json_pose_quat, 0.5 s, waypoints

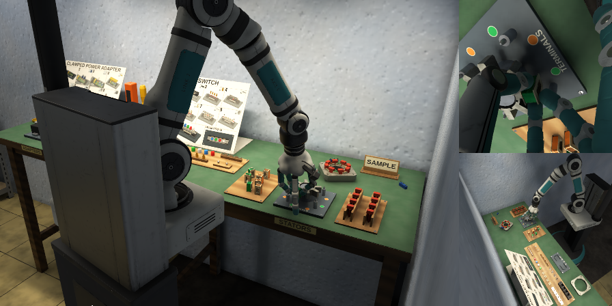R 480 -137 56, 23 0 -97, -16 99 -4, 16, tips 0 -17 146, 89 -29 145, 7 10 144, -11 14 147, -96 -31 142. Base. Camera -477 -632 644, 72 57 -40, 62 -78 0
{"arm": {"position": [0.480, -0.137, 0.056], "rotation": [0.116, -0.084, 0.990, -0.010], "gripper": 0.016, "thumb": [0.000, -0.017, 0.146], "index": [0.089, -0.029, 0.145], "middle": [0.007, 0.010, 0.144], "ring": [-0.011, 0.014, 0.147], "little": [-0.096, -0.031, 0.142]}, "base": [0.000, 0.000, 0.000]}

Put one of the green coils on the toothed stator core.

{"arm": {"position": [0.479, -0.137, 0.056], "gripper": 0.021, "thumb": [0.000, -0.020, 0.145], "index": [0.089, -0.028, 0.146], "middle": [0.008, 0.012, 0.144], "ring": [-0.012, 0.017, 0.146]}}
